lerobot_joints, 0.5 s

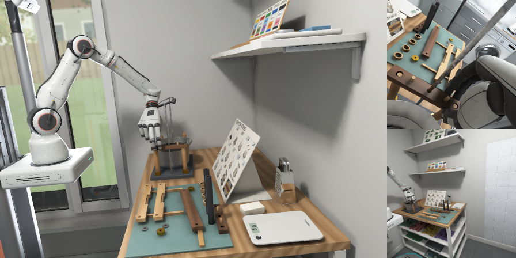R joints -35 28 103 -57 92 118, 513 171 174, 3 -3 -100, -9 -100 2, 25, tips 20 50 176, 34 96 178, 9 97 177, -15 61 79, -32 59 72. Torso joints 586. Base. Camera 656 -1246 554, 3 98 -21, 100 -5 -8
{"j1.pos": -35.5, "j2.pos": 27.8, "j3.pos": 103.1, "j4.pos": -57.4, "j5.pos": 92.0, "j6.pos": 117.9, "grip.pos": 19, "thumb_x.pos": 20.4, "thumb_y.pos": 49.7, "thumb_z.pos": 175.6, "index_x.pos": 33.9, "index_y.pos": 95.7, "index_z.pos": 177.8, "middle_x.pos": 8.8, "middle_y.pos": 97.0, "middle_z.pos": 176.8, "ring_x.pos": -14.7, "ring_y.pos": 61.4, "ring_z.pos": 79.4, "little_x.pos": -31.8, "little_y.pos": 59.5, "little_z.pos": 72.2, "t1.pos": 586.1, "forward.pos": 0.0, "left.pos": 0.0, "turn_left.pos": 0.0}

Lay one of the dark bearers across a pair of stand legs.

{"j1.pos": -35.4, "j2.pos": 27.9, "j3.pos": 103.2, "j4.pos": -57.3, "j5.pos": 91.7, "j6.pos": 118.0, "grip.pos": 31, "thumb_x.pos": 21.2, "thumb_y.pos": 36.0, "thumb_z.pos": 175.8, "index_x.pos": 34.0, "index_y.pos": 102.0, "index_z.pos": 177.9, "middle_x.pos": 8.9, "middle_y.pos": 104.8, "middle_z.pos": 177.0, "ring_x.pos": -14.7, "ring_y.pos": 58.4, "ring_z.pos": 83.4, "little_x.pos": -30.8, "little_y.pos": 56.5, "little_z.pos": 75.2, "t1.pos": 586.0, "forward.pos": 0.1, "left.pos": 0.1, "turn_left.pos": 0.0}
